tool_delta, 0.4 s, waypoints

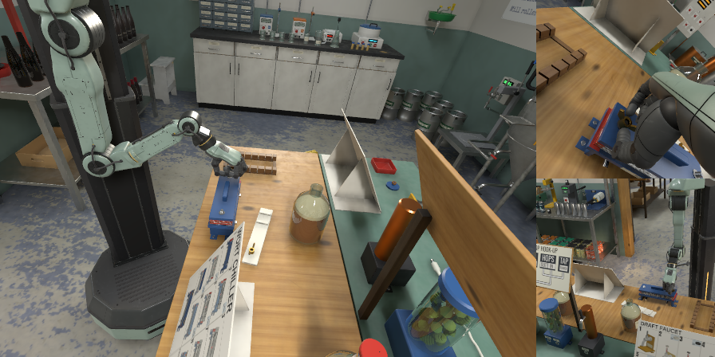R -88 660 855, 4 100 -2, 100 -5 -2, 14, tips 22 33 128, 23 80 130, 8 53 88, -13 48 79. Base. Camera 757, 6 61 79, 100 -9 0

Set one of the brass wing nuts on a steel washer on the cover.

R498501489500500500501t500500500i499501500m500500504r500500500 B500500500
